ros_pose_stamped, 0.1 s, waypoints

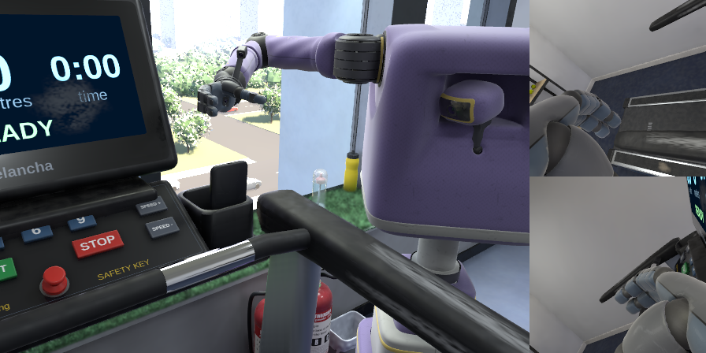R 329 -477 1261, 70 70 -11, 71 -71 -1, 83, tips 17 -11 104, 26 92 107, 7 92 107. L 515 -26 1371, 0 0 -100, -100 0 0, 83, tips 17 11 104, 26 -92 107, 7 -92 107. Camera 1101 -317 1413, -93 -13 -35, -14 99 2
right_pose: {position: {x: 0.3294, y: -0.4768, z: 1.2614}, orientation: {x: -0.689, y: -0.281, z: -0.616, w: 0.258}}
right_gripper: {position: 0.0826}
right_thumb: {thumb_x: 0.0168, thumb_y: -0.0113, thumb_z: 0.1037}
right_index: {index_x: 0.0263, index_y: 0.0920, index_z: 0.1066}
right_middle: {middle_x: 0.0072, middle_y: 0.0920, middle_z: 0.1066}
left_pose: {position: {x: 0.5145, y: -0.0262, z: 1.3706}, orientation: {x: 0.708, y: -0.706, z: -0.001, w: 0.001}}
left_gripper: {position: 0.0826}
left_thumb: {thumb_x: 0.0168, thumb_y: 0.0108, thumb_z: 0.1042}
left_index: {index_x: 0.0263, index_y: -0.0918, index_z: 0.1066}
left_middle: {middle_x: 0.0072, middle_y: -0.0918, middle_z: 0.1066}

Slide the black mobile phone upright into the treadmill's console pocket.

finished: true
